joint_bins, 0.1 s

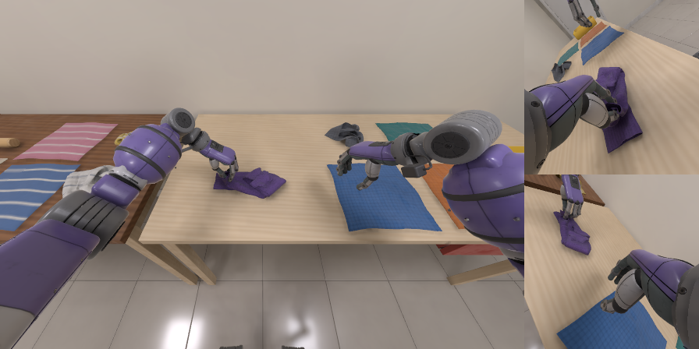R joints 49 50 -10 120 60 -83 4, 481 -239 934, 0 1 -100, 86 50 1, 44, tips 15 17 124, 21 76 126, 4 76 126, -13 77 122. L joints 79 25 -38 65 78 -86 -68, 572 124 837, 0 1 -100, 0 100 1, 0, tips 20 -45 122, 26 -58 126, 5 -50 122, -13 -51 122. Torso joints 412. Base. Head 0 48. Camera 172 0 1290, 67 0 -74, 0 -100 0

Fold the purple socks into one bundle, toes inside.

128 128 128 128 128 128 128 118 128 128 128 128 128 128 128 128 128 128 128 128 130 127 128 130 128 127 132 0 128 128 128 128 128 128 128 128 128 128 128 128 128 128 128 128 128 128
